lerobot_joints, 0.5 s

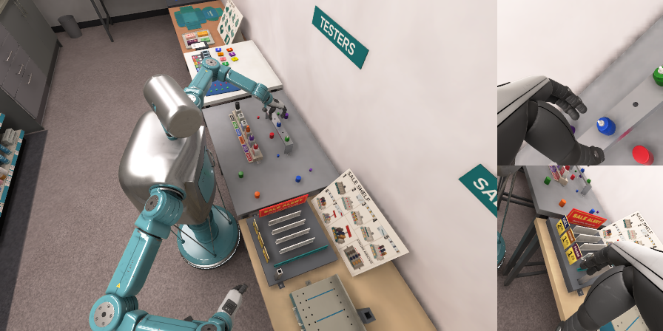R joints 124 116 -114 108 113 -80 -67, 280 -484 188, 0 0 -100, 50 86 0, 96, tips 15 -12 123, 21 106 124, 4 106 125. L joints 87 86 -96 109 53 -52 58, 466 477 145, 0 0 -100, -94 -33 0, 53, tips 15 -12 124, 23 -81 126, 7 -81 125. Torso joints 342. Base. Camera 355 -535 1114, -4 56 -83, 100 4 -2
{"right_j1.pos": 124.1, "right_j2.pos": 115.6, "right_j3.pos": -113.7, "right_j4.pos": 107.6, "right_j5.pos": 113.0, "right_j6.pos": -80.5, "right_j7.pos": -67.0, "right_grip.pos": 100, "right_thumb_x.pos": 15.0, "right_thumb_y.pos": -12.0, "right_thumb_z.pos": 123.1, "right_index_x.pos": 21.2, "right_index_y.pos": 105.6, "right_index_z.pos": 124.2, "right_middle_x.pos": 4.0, "right_middle_y.pos": 106.3, "right_middle_z.pos": 125.3, "left_j1.pos": 86.7, "left_j2.pos": 85.9, "left_j3.pos": -96.2, "left_j4.pos": 109.0, "left_j5.pos": 52.6, "left_j6.pos": -51.8, "left_j7.pos": 58.1, "left_grip.pos": 56, "left_thumb_x.pos": 15.1, "left_thumb_y.pos": -12.3, "left_thumb_z.pos": 124.5, "left_index_x.pos": 23.5, "left_index_y.pos": -80.8, "left_index_z.pos": 125.8, "left_middle_x.pos": 6.6, "left_middle_y.pos": -80.6, "left_middle_z.pos": 125.1, "t1.pos": 342.2, "forward.pos": 0.0, "left.pos": 0.0, "turn_left.pos": 0.0}

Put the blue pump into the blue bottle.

{"right_j1.pos": 124.1, "right_j2.pos": 115.7, "right_j3.pos": -113.7, "right_j4.pos": 107.5, "right_j5.pos": 113.1, "right_j6.pos": -80.5, "right_j7.pos": -67.0, "right_grip.pos": 100, "right_thumb_x.pos": 15.0, "right_thumb_y.pos": -12.0, "right_thumb_z.pos": 123.1, "right_index_x.pos": 21.2, "right_index_y.pos": 105.6, "right_index_z.pos": 124.3, "right_middle_x.pos": 4.0, "right_middle_y.pos": 106.3, "right_middle_z.pos": 125.3, "left_j1.pos": 85.8, "left_j2.pos": 81.8, "left_j3.pos": -95.9, "left_j4.pos": 106.2, "left_j5.pos": 50.6, "left_j6.pos": -52.6, "left_j7.pos": 61.7, "left_grip.pos": 56, "left_thumb_x.pos": 15.2, "left_thumb_y.pos": -12.2, "left_thumb_z.pos": 124.5, "left_index_x.pos": 23.5, "left_index_y.pos": -81.1, "left_index_z.pos": 125.8, "left_middle_x.pos": 6.6, "left_middle_y.pos": -80.7, "left_middle_z.pos": 125.0, "t1.pos": 342.2, "forward.pos": -0.2, "left.pos": 0.2, "turn_left.pos": 0.0}
